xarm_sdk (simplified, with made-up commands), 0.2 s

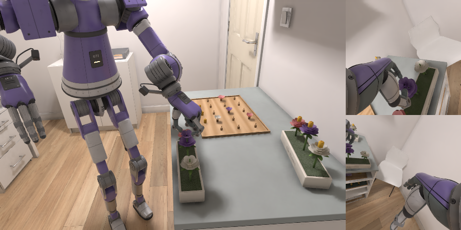R 379 -302 273, 0 0 -100, 100 0 0, 96, tips 15 -12 123, 21 106 124, 4 106 125, -13 107 122. L 545 74 156, 0 0 -100, -95 -31 0, 20, tips 17 -22 106, 17 -71 108, 6 -44 66, -10 -41 59. Base. Camera 994 -301 542, -72 52 -47, 61 79 -6
right.set_servo_cartesian([379.2, -302.0, 272.8, -180.0, 0.0, 90.0])
right.set_gripper_position(850)
right.move_thumb(14.9, -12.0, 123.1)
right.move_index(21.1, 105.6, 124.2)
right.move_middle(3.9, 106.3, 125.3)
right.move_ring(-12.5, 106.7, 121.6)
left.set_servo_cartesian([545.2, 74.4, 155.8, -180.0, -0.1, -72.1])
left.set_gripper_position(175)
left.move_thumb(16.5, -22.4, 106.4)
left.move_index(16.7, -70.7, 107.9)
left.move_middle(6.3, -43.5, 66.2)
left.move_ring(-9.7, -41.3, 59.4)
base.move(0.0, 0.0, 0.0)

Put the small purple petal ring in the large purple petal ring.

left.set_servo_cartesian([545.2, 74.6, 150.0, -179.9, -0.1, -72.0])
left.set_gripper_position(148)
left.move_thumb(16.4, -24.2, 105.6)
left.move_index(16.9, -67.2, 106.9)
left.move_middle(6.3, -43.5, 66.7)
left.move_ring(-9.7, -40.8, 59.7)
